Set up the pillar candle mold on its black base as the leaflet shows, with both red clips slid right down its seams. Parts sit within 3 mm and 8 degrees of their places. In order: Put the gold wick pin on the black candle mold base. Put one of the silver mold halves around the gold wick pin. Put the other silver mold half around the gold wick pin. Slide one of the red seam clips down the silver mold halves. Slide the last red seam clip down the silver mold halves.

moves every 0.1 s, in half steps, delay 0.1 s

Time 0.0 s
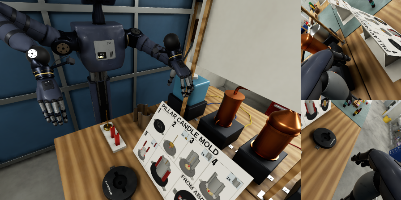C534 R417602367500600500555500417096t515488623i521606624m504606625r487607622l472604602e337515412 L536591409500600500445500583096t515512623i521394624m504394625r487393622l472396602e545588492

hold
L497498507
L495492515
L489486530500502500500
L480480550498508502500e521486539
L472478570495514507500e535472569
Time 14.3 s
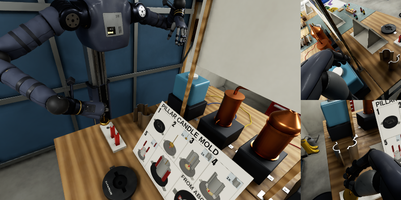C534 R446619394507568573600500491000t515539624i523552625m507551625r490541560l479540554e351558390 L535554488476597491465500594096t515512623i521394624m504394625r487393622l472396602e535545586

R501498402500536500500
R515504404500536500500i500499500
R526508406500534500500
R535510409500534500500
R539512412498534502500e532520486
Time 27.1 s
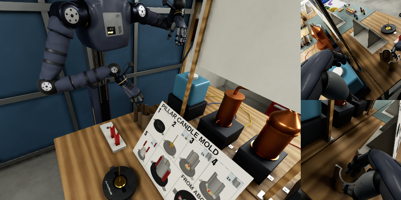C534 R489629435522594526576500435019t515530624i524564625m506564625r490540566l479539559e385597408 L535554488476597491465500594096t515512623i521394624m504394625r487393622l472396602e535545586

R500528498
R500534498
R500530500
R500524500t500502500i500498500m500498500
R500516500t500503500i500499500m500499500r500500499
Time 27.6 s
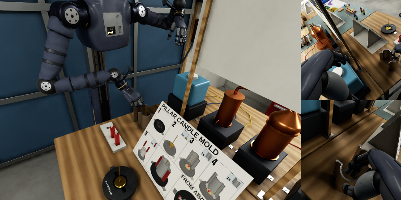C534 R489636434522594526576500435019t515530624i524564625m506564625r490540566l479539559e383597409 L535554488476597491465500594096t515512623i521394624m504394625r487393622l472396602e535545586

R500512500t500502500i500498500m500498500r500500501
Rt500502500m500499500r500500499
Rt500500501r500500501
Rt500503500i500499500r500500499
Rt500502500i500497500m500498500r500500501
Rt500505500i500496500m500496501
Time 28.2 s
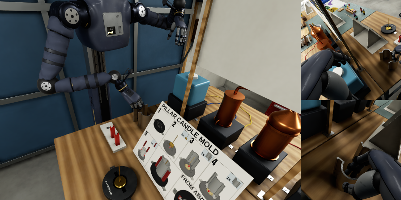C534 R489639435522594526576500435013t516534624i524562625m506562625r490540566l479539559e383598410 L535554488476597491465500594096t515512623i521394624m504394625r487393622l472396602e535545586

Ri500496500
Rt499504500i500495500m500496500
Rt499504500i500495500m500494500
Rt500505500i500495500
Rt500500499i500500499m500495500
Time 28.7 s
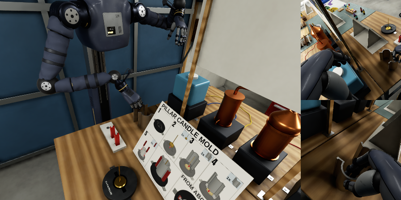C534 R489639435522594526576500435003t515538625i524556626m506556626r490540566l479539559e383598410 L535554488476597491465500594096t515512623i521394624m504394625r487393622l472396602e535545586

Rt500505498i499498499m500499498r500500499
Rt501509496i499496498m500497497r500500497l500501498
Rt501512497l500500497
Rm500496498r500500497
Rt501510497i499496499r500500497l501500497
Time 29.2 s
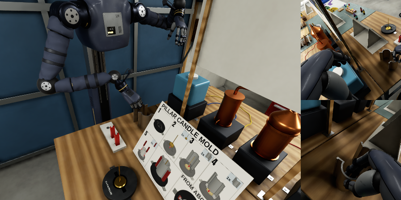C534 R489639435522594526576500435001t515539624i524555625m507555625r490540564l479539558e383598410 L535554488476597491465500594096t515512623i521394624m504394625r487393622l472396602e535545586

R500498500r500500497
R500496500r500500497l501501498
R500492500t500509497i499495498m499495498r500500497l500500498
R500488500
R500480500r500501497l500500498
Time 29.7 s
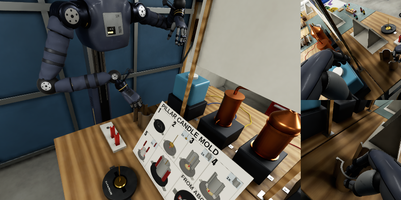C534 R489638435522594526576500435001t515539624i523555625m507556625r490540559l479540554e383598410 L535554488476597491465500594096t515512623i521394624m504394625r487393622l472396602e535545586

R498474500
R500476500
R500482500r499501499l500501499
R500490500
Re503496491
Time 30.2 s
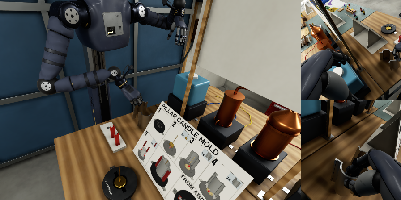C534 R489633435522594526576500435001t515539624i523555625m506556626r490541557l479540552e384597409 L535554488476597491465500594096t515512623i521394624m504394625r487393622l472396602e535545586

Rr500501499l500501499
hold
R500498500
R500486500
R500472498
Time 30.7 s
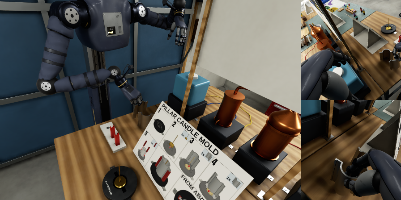C534 R489633435522594526576500435001t515539624i523555625m506556626r490542556l478541551e384597408 L535554488476597491465500594096t515512623i521394624m504394625r487393622l472396602e535545586

R502452489500506498500
R503434481500514498500
R503428471498524498500
R502432463498532498500
R502440453498536498500e534510506
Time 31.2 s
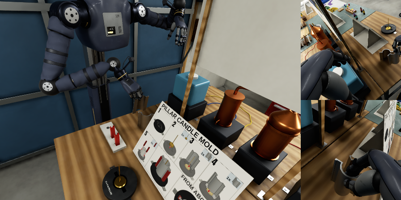C534 R489617429527594522567499425001t515539624i523555625m506556626r490542556l478541551e389599409 L535554488476597491465500594096t515512623i521394624m504394625r487393622l472396602e535545586

R500446445498538498500e535508502
R501454437498538498500e533506502
R498462433496538499500e531504501
R498470429496538499500e526502497
R495478428496538499500e524502496
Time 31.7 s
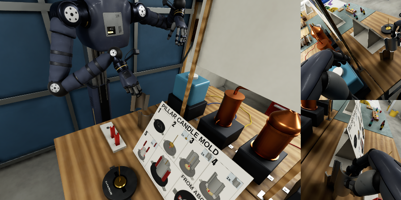C534 R490605414534594511540496408001t515539624i523555625m506556626r490542556l478541551e396600409 L535554488476597491465500594096t515512623i521394624m504394625r487393622l472396602e535545586

R495484428496538499500e521502494
R495490426496536499500
R495496424496536499500
R495502426496538499500
R493508426496538501500
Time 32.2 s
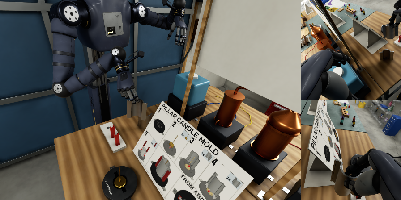C534 R488601393536593495505493400001t515539624i523555625m506556626r490542556l478541551e401600408 L535554488476597491465500594096t515512623i521394624m504394625r487393622l472396602e535545586

R495512426496538501500
R495518428496538501500e519496493
R496524430496538501500e519496493
R496528430496536501500
R498530431496536501500t501508497i500496499m499494497r500501500
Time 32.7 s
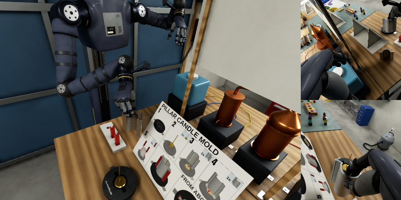C534 R487606373531593480470490405001t515539624i523555625m506556626r490542556l478541551e407599407 L535554488476597491465500594096t515512623i521394624m504394625r487393622l472396602e535545586

R499534435494538501500
R501538437494538501500
R501544437496538501500
R501548437496534501500
R501554435496524501500
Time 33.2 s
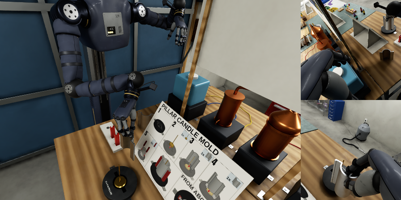C534 R486618352520592467436487424001t515539624i524555626m506555625r490543556l478541551e419598408 L535554488476597491465500594096t515512623i521394624m504394625r487393622l472396602e535545586

R498556433498514500500e519488482
R496550446
R495540460
R492524475
R488512488
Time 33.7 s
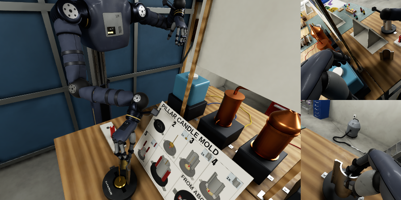C534 R486631338516592464429485431001t515539624i524555626m506555625r490543556l478541551e422596405 L535554487476597491465500594096t515512623i521394624m504394625r487393622l472396602e535545586

R491504495
hold
hold
hold
R498500500498500500500
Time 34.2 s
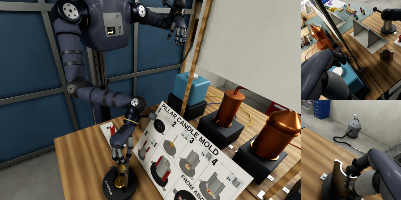C534 R484632336517592464430485430001t515539624i524555626m506555625r490543556l478541551e420596404 L535554488476597491465500594096t515512623i521394624m504394625r487393622l472396602e535545586

R496502499494500501500
R494502499494500501500
R496502499494498501500
R498502500
R498502500498500500500
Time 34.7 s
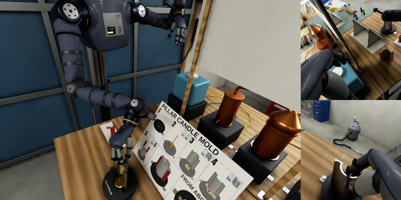C534 R483633336516590460430482431001t515539624i524555626m506555625r490543556l478541551e419597405 L535554488476597491465500594096t515512623i521394624m504394625r487393622l472396602e535545586

R498504500
R500506500
R500506502
R500506502
R500510500
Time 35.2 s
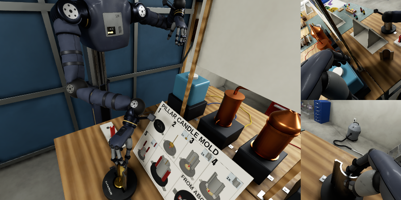C534 R483634335516590460430482431001t515539624i524555626m506555625r490543556l478541551e419597405 L535554488476597491465500594096t515512623i521394624m504394625r487393622l472396602e535545586

R500512500
R500510500
R498506500
R498502500i498495498m500495497
hold
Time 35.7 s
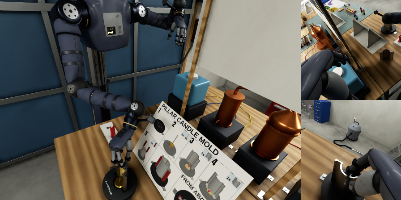C534 R483637336516590460430481431001t515539624i524555626m506555625r490543556l478541551e419597406 L535554488476597491465500594096t515512623i521394624m504394625r487393622l472396602e535545586

R500502500
hold
Rt501506498i500497499m500496498
Rt500502500i500499500m500499500
Rt500499500i500501500m500501500
R500502500t500498500i500502500m500502500
Rt500497500i500503500m500503500
Rt500496500i500504500m500504500
hold
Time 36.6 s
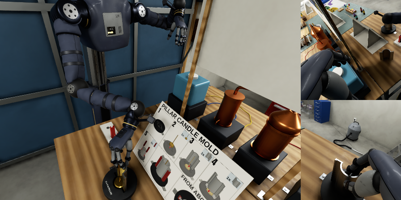C534 R483637336516590460430482431005t515537624i523557626m506558625r490543556l478541551e419597406 L535554488476597491465500594096t515512623i521394624m504394625r487393622l472396602e535545586

Rm500501500
hold
R502500500
R502500502
hold
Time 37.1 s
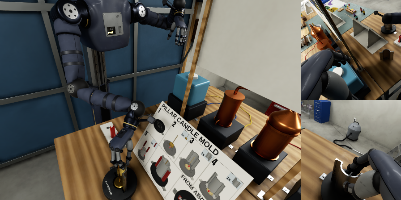C534 R483637336516590460430482431011t515534624i523560626m506560625r490543556l478541551e419597406 L535554488476597491465500594096t515512623i521394624m504394625r487393622l472396602e535545586

R500500502
hold
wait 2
R500490500
R500478500
R500456502500498500500
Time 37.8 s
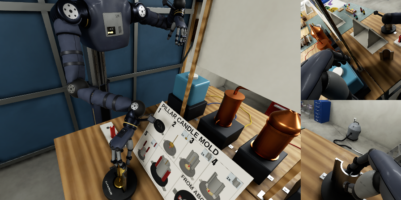C534 R483636336516590460430482431011t515534624i523560626m506560625r490543556l478541551e419597406 L535554488476597491465500594096t515512623i521394624m504394625r487393622l472396602e535545586

R503440506500496500500t500497500i500504500m500503500r500499501l500499501e489494486
R507440519502490498500t500496500m500504500r500498504l501497503
R512448534503484495500l500498505
R518462558503480493500r500499507
R526476579503478491500t500499500l500500502
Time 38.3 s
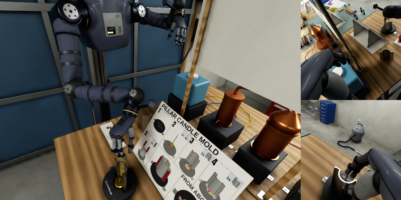C534 R485622340521590462435483426018t515530624i523564626m506564625r490541559l479539554e416597404 L535554487476597491465500594096t515512623i521394624m504394625r487393622l472396602e535545586

R527492593503476491500r500500504l500501503e475516529
R523502595503474493500r500500502e470516528
R519508596505474493500r500500502l500501503e471516532
R519510596506474491500e471516534
R517512596505472493500l501500501e471514532
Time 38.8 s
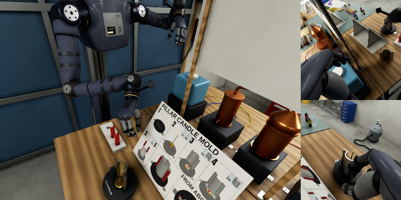C534 R492620365535589471453490412019t515530624i523564626m506564625r490541565l478540558e410602412 L535554488476597491465500594096t515512623i521394624m504394625r487393622l472396602e535545586

R516512599505472493500l501499501e473512531
R516512599507474493500e477510530
R517514596507474493500e481510528
R516516591505476495500e485508527
R515518583505480495500e490506526
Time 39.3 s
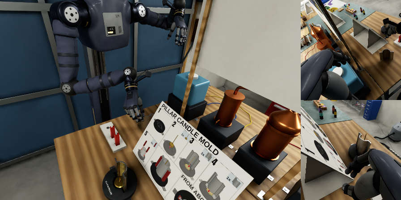C534 R497624395547587487478498402019t515530624i523564626m506564625r490541566l479539560e402605422 L535554488476597491465500594096t515512623i521394624m504394625r487393622l472396602e535545586

R514518567504488497500
R511520551
R510518531
R505516515
R501510506
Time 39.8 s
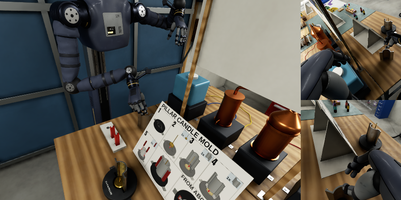C534 R501628409549587492485500401019t515530624i523564626m506564625r490541566l479539560e403607427 L535554488476597491465500594096t515512623i521394624m504394625r487393622l472396602e535545586

hold
hold
hold
R500508498
R500518498
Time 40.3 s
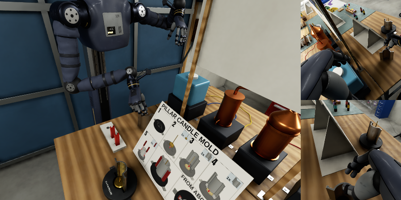C534 R501629410549587493486500401019t515530624i523564626m506564625r490541566l479539560e403607428 L535554488476597491465500594096t515512623i521394624m504394625r487393622l472396602e535545586

R498528498
R498534498
R500532500
R500524500i500499500e495498495
R500516500t500505499i500497499m500498499r500500499l500500499
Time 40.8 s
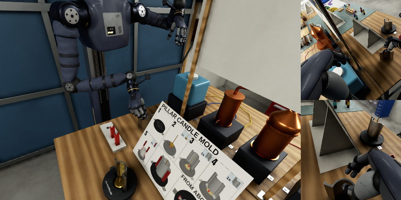C534 R501637410549587493486500401019t515530624i523564626m506564625r490541566l479539560e401607428 L535554488476597491465500594096t515512623i521394624m504394625r487393622l472396602e535545586

R500510500t500502500i500498500m500498500r500499500l501500500
R500506500t500504499i500498499m500498499r500500499l500500499
Rt501506498i500497499m500497499r500500497l500500498
Rt500501500i500499500m500499500r499500500l500500501
Rt500503500i500499500m500498500r500500499l500500499
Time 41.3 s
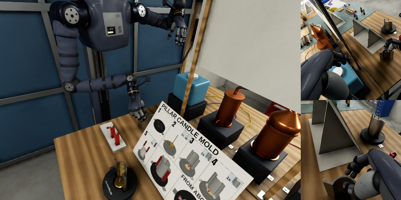C534 R501640410549587493485500401012t515534623i523561625m506561624r490540565l479539558e401607428 L535554488476597491465500594096t515512623i521394624m504394625r487393622l472396602e535545586

Rt499499502i500498501m500497501r500500502l500500501
Rt500501501i500497501m500496501l500500501
Rt500502501i500497501m500496501
Rt500505500i500495500m500495500
Rt500505500i500494500m500494500
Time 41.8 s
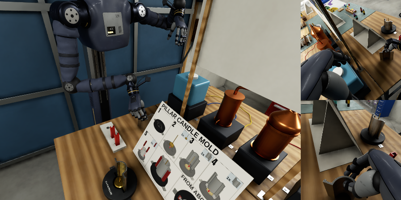C534 R501639410549587493485500401005t515537625i523557626m506556626r490540566l479539560e401606428 L535554488476597491465500594096t515512623i521394624m504394625r487393622l472396602e535545586

Rt500505500i500494500m500495500
Rt500503499i500498499m500499499
R500500500t501507497i499497498m500498498r500500498l500500498
Rt501510496i499496497m500496497r500500497l501500497
R500498500i499499498m500497498
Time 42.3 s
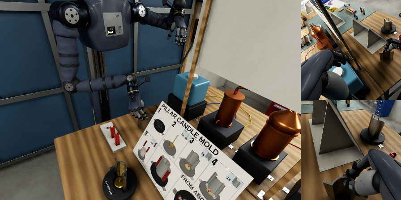C534 R501639410549587493485500401000t515539624i523552626m506553625r490540564l479539558e401606428 L535554488476597491465500594096t515512623i521394624m504394625r487393622l472396602e535545586

R500492500t501512496i499496497m500495498r500500497l501501497
R500486500i499495498r500500497
R500480500t501511497l500500498
R500474500m499494498r500500497l500500498
R500474500
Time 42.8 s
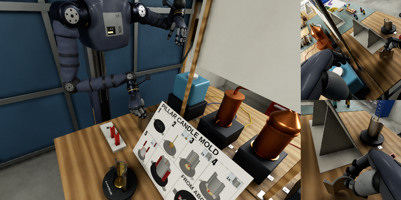C534 R501635410549587493486500401000t515540625i524553625m507553626r490540560l479540555e401607428 L535554488476597491465500594096t515512623i521394624m504394625r487393622l472396602e535545586

R500482500r500501497l500501498
R500490500
hold
Rr499501498l500501498
hold
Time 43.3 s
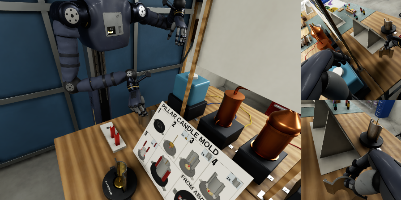C534 R501633410549587493486500401000t515540625i524553625m506553626r490541557l478541552e402607428 L535554488476597491465500594096t515512623i521394624m504394625r487393622l472396602e535545586

R500498500
R498488498t502511496r500502499
R493476495
R479462485e484496480
R463452472502500500500
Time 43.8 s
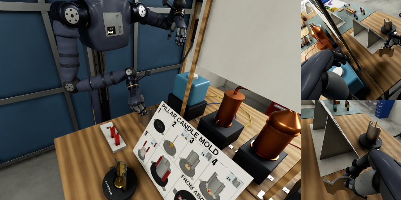C534 R499628408549587493486500401000t515540625i524553625m506553626r490543556l478542551e400606426 L535554488476597491465500594096t515512623i521394624m504394625r487393622l472396602e535545586

R445448453502506500500
R433450441502512500500
R430456435502516502500e460486471
R433464431502520502500e464486470
R434470424502522502500e467484473
